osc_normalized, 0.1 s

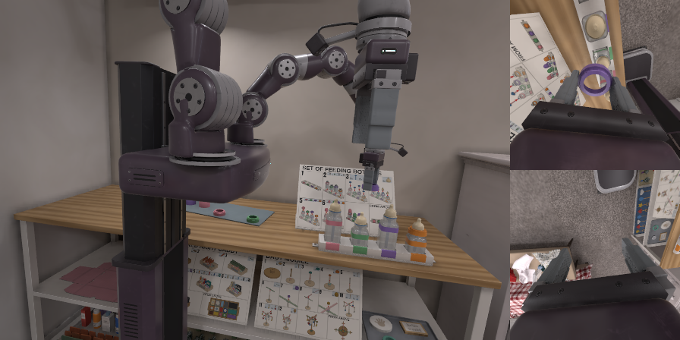R 331 -247 440, 0 0 -100, 0 100 0, 94. L 486 360 247, -1 0 -100, -46 -89 0, 57. Base. Camera 239 -675 455, -17 97 -17, 98 18 5

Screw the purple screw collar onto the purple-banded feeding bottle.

[0.000, 0.000, 0.000, 0.000, 0.000, 0.000, -1.00, 0.123, -0.036, -0.052, 0.011, -0.002, 0.029, 0.00, 0.000, 0.000, 0.000]
